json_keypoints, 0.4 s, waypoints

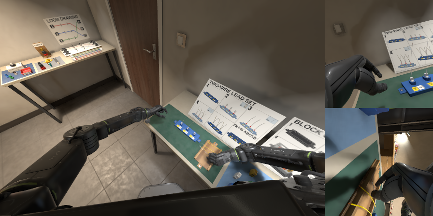R 281 -303 22, 55 44 -71, -59 81 4, 5, tips 12 27 105, 13 51 106, 6 37 62, -8 34 55, -18 33 50. L 561 -76 94, -7 -68 -73, -65 58 -48, 8, tips 13 -24 105, 13 -54 105, 5 -37 62, -8 -34 55, -18 -33 50. Base. Camera 129 -10 695, 63 -7 -77, -11 -99 0
{"right": {"points": [214.2, -355.6, 107.2, 287.9, -313.3, 21.6, 273.3, -293.2, 22.6], "thumb": [12.1, 26.7, 104.9], "index": [12.8, 51.4, 105.9], "middle": [5.5, 36.8, 62.0], "ring": [-8.2, 34.1, 55.3], "little": [-17.6, 32.8, 49.9]}, "left": {"points": [569.9, 5.9, 181.5, 552.2, -67.8, 87.4, 570.7, -84.4, 101.1], "thumb": [12.6, -24.2, 104.8], "index": [12.9, -53.5, 105.3], "middle": [5.2, -36.9, 62.2], "ring": [-8.3, -34.2, 55.4], "little": [-17.8, -33.0, 50.0]}, "base": [0.0, 0.0, 0.000]}

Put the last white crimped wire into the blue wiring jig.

{"right": {"points": [211.3, -352.4, 103.7, 285.8, -310.4, 18.7, 271.1, -290.1, 19.4], "thumb": [12.1, 26.5, 104.9], "index": [12.4, 52.2, 105.9], "middle": [5.3, 36.8, 61.5], "ring": [-8.2, 34.2, 54.7], "little": [-17.9, 33.0, 49.4]}, "left": {"points": [569.5, 5.2, 180.9, 551.7, -68.5, 86.8, 570.3, -85.1, 100.7], "thumb": [13.3, -24.4, 104.9], "index": [12.7, -53.9, 105.3], "middle": [5.0, -36.4, 61.3], "little": [-17.7, -33.1, 49.6]}, "base": [0.1, 0.0, 0.000]}
